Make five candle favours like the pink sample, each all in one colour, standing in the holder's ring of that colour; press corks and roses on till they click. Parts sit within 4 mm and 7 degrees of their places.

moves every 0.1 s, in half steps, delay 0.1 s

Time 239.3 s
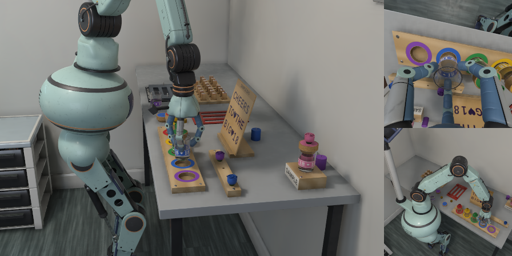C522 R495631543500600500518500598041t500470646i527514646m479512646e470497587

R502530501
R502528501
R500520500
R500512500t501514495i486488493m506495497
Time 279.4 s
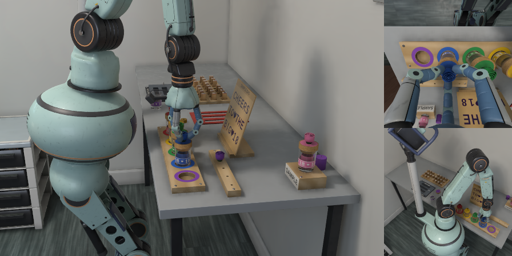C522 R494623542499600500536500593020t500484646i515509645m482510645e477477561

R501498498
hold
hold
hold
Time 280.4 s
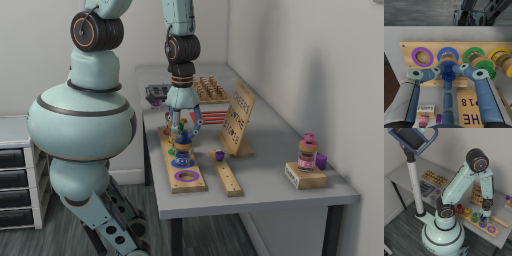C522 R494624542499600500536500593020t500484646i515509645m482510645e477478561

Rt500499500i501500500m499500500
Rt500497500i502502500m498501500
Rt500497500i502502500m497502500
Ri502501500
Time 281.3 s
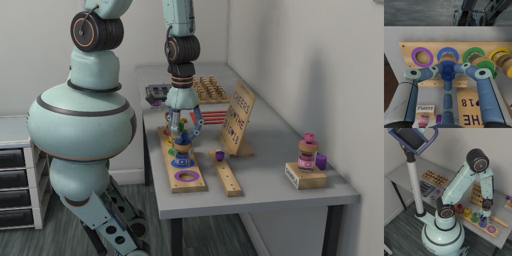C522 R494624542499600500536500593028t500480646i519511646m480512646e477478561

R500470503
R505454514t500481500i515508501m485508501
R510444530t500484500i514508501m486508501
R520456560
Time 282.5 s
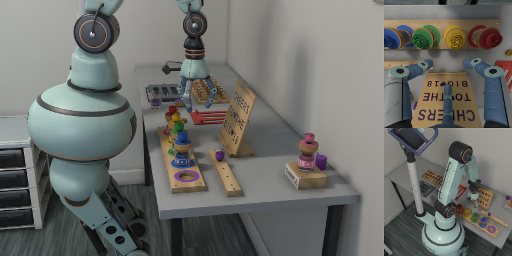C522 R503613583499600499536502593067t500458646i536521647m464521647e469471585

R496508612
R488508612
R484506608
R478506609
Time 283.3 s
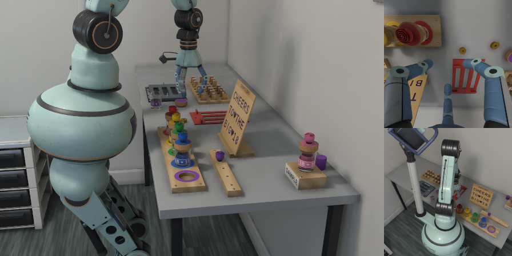C522 R497615629500600498536501593067t500458646i536521647m464521647e469474605

R450508600
R445508596504500501500
R442506594
R437506590
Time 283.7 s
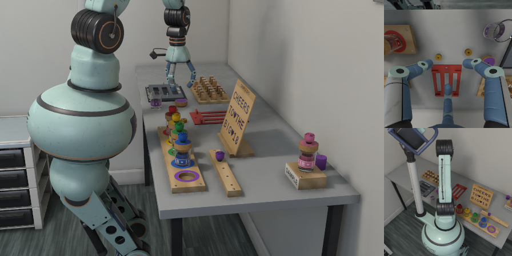C522 R486617651501600499536500593067t500458646i536521647m464521647e466476616

R433508589
R433512582
R435516576
R447528560
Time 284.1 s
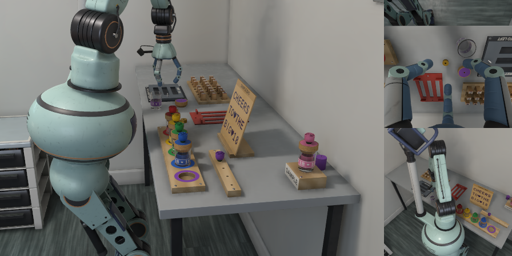C522 R472618669501600500536500593067t500458646i536521647m464521647e460480628

R463540539
R481534518
R494522508
hold
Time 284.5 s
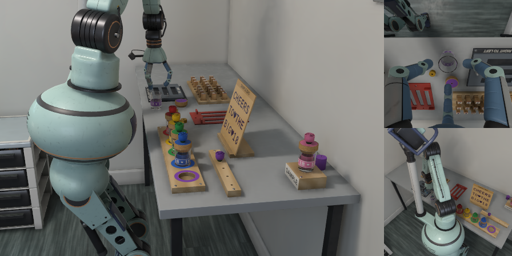C522 R464625679501600500536500593067t500458646i536521647m464521647e458485637

hold
hold
hold
hold
R500508497
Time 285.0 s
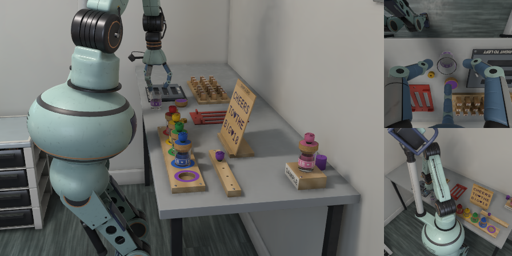C522 R464626679500600500536500593067t500458646i536521647m464521647e458486638

R501518496
R502530497
R501540498
R501538498
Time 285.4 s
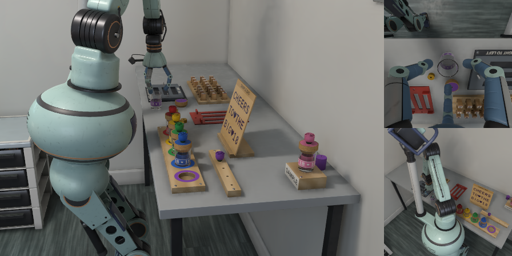C522 R464630678500600500536500593067t500458646i536521647m464521647e459488641

R500532500t500505500i495498500m504498500
R500520500
R500510500i495497500m504498500
Rt500504500i496497500m504497500
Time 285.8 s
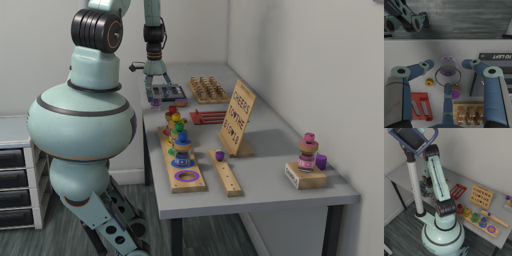C522 R464636678500600500535500593061t500462646i533520647m466519647e461493645

Rt500504500i496497500m504497500
Rt500504500i495497500m504497500
Rt500504500i495497500m505498500
Rt500504500i495497500m505498500
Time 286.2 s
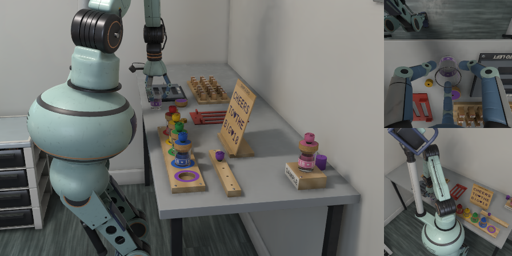C522 R464637678500600500536500593051t500466646i528516647m471516647e461494645

Rt500504500i495497500m505498500
Rt500504501i500500499m500500499
Rt500503499i494497498m506497498
Rt500509496i486493494m514492494
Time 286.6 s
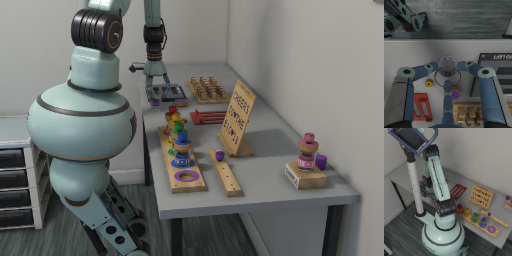C522 R464637678500600500536500593045t500469647i526515647m473515647e461493645

R501488498t500515494i478488490m521487491
R505472496t500516494i478488490m521488490
R512450487
R522434474
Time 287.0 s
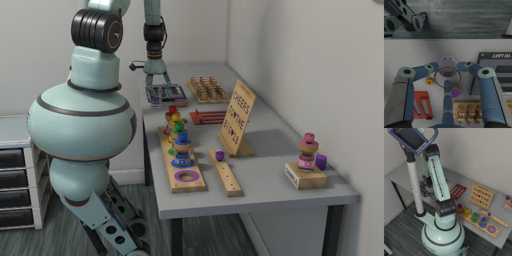C522 R464634678500600500536500593042t500471646i524514646m474514646e460491643

R537430455500498500500i480489491
R548438436m521489491
R557458425
R560472417497498500500
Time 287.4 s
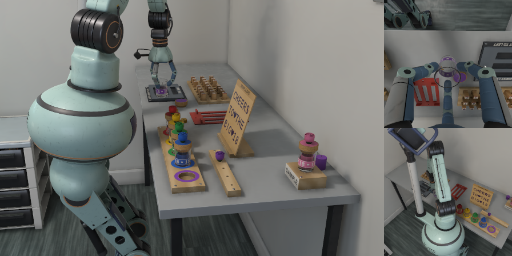C522 R472620669500600501535499594042t500471646i524514646m474515646e461481629

R559484415
R557488411498496499500
R554490408
R552490404498496499500
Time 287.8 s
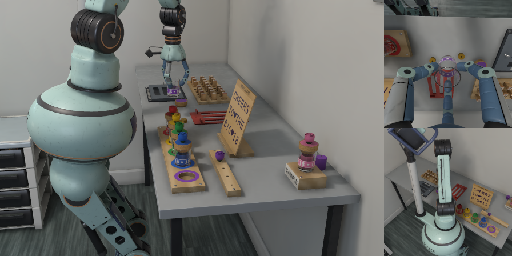C522 R485616650500600500533500594042t500471646i524514646m474515646e465475615

R548490403498496499500
R545488401498496499500
R539488402498496499500
R534488398
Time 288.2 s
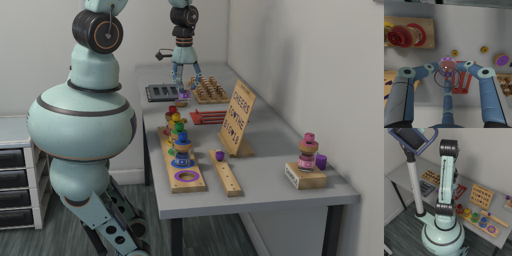C522 R495613629500600501530499595042t500471646i524514646m474515646e467472603

R533488397498496499500
R528488396497496500500
R524490395497496500500
R521490393498496499500
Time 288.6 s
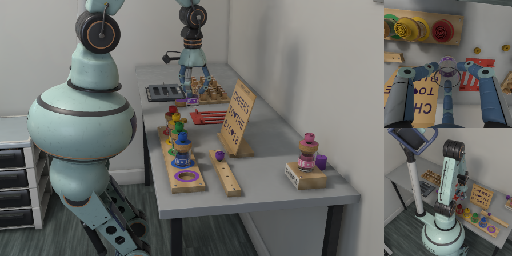C522 R502611607500600501528499596042t500471646i524514646m474515646e466470593

R515488391498496499500
R511488393497496500500
R505490394497496500500
R504490392497496500500
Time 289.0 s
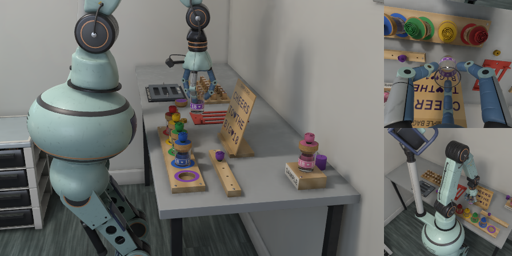C522 R505608581500600501524499597042t500471646i524514646m474515646e464468582

R499488392497496500500
R495488391
R489490392497496500500
R486490392m520488491
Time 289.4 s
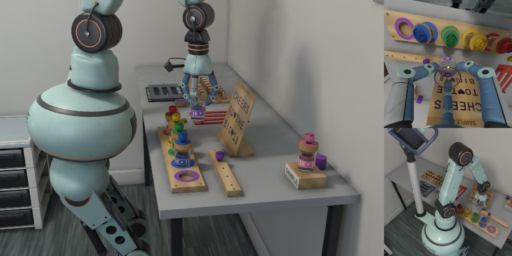C522 R505605561500600501522499598042t500471646i524513646m474515646e463468577

R485492391497498500500
R479500392497498500500
R477520398497498500500
R479542409497498500500
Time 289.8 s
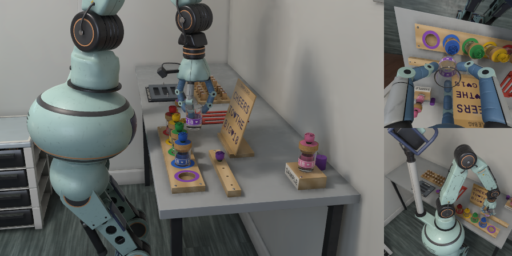C522 R501604538500600501520499598042t500471646i524514646m474515646e464469569

R483568432
R489586454
R494584475
R498568493
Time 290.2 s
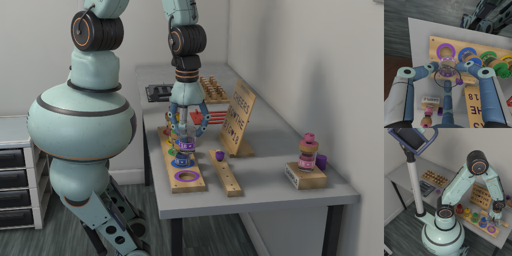C522 R498620522500600501519499598042t500471646i524514646m474515646e475480551

R499546502
R500524500
R500510500
hold
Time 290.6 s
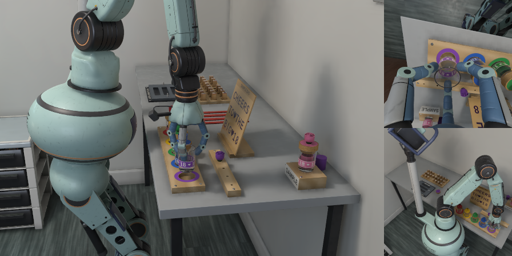C522 R497628522500600500519500598042t500471646i524514646m474515646e480484548

hold
hold
hold
R500506500
R497514500
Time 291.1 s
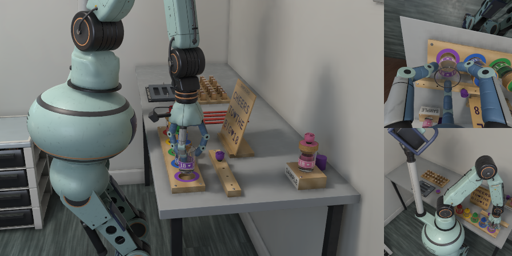C522 R497628522500600500519500598042t500471646i524514646m474515646e480484548

R497522500
R497526500
R500522500
R502516501
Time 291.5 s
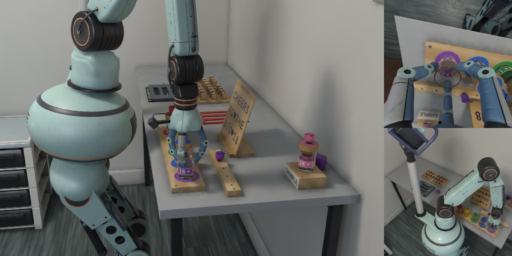C522 R497633522500600500519500598042t500471646i524514646m474515646e482487545

R502512501
R500508500t500512496i484492494m515491494
Rt500504499i495497499m505497499
Rt500499500i501500500m499500500
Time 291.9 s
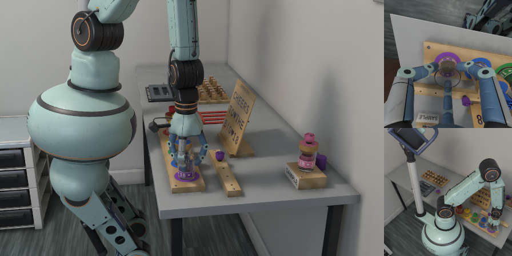C522 R497636522500600500519500598042t500471646i524514646m474515646e484489544

Rt500497500i503501500m498501500
R500500500t500496500i504502500m497502500
hold
hold
R500484500t500495500i506503500m496503500
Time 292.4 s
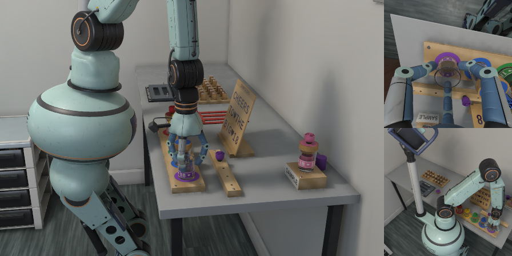C522 R497635522500600500519500598050t500466646i528516647m471516647e484489544

R500466500t500495500i505504500m496503500
R504444501
R515426504500502500500t500501500i499500500m501500500
R543424510501510498500t500505499i492495498m507496498
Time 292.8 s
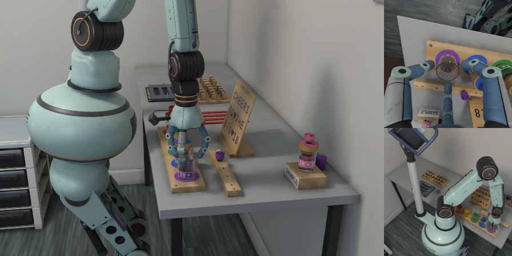C522 R498626522500600500519500598061t500461646i533519647m467519647e477481551

R571432516504518498500t500504500i496498500m504498500
R590450520504524498500t500504499i494496498m506496498
R599466522502528497500t500510497i488493496m512493496
R597480521502532497500t500502500i497498500m503498500
